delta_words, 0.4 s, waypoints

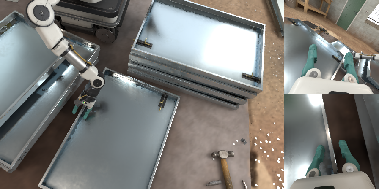R -195 909 320, -42 72 -56, -90 -25 35, 38. L 169 596 814, 21 7 -97, -96 -20 -22, 72. Camera 941, 9 90 43, 99 -10 0

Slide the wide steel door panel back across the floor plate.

R right 1 down 1 tipaway 0 close 38 L down 1 tipaway 0
